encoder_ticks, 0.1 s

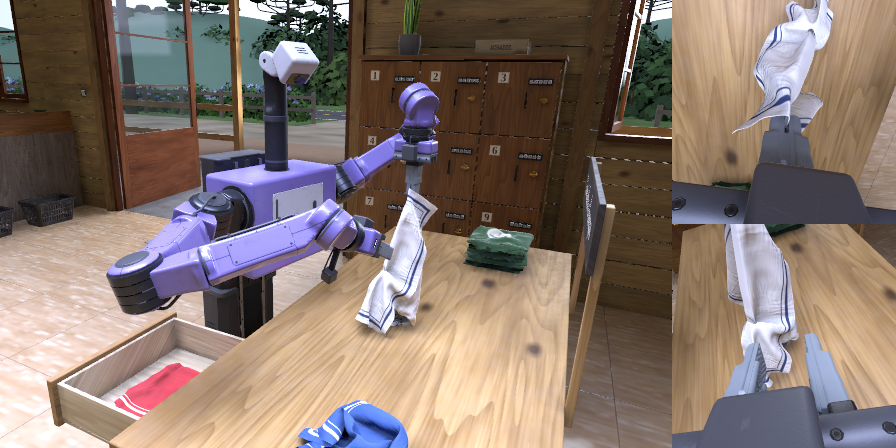R joints 71 66 121 123 -34 -65 -25, 419 -72 1067, 0 88 -48, 100 0 0, 37. L joints 133 42 86 106 -4 -132 29, 387 134 1161, 0 0 -100, -100 -6 0, 2. Torso joints 695. Base. Camera 910 -903 1414, -56 77 -29, 80 60 2
2851,2802,3426,3444,1667,1308,1762,37,3563,2529,3023,3253,2004,550,2380,2,695,0,0,2048

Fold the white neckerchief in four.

2850,2801,3426,3445,1667,1310,1761,37,3564,2529,3023,3253,2006,549,2379,0,695,0,0,2048
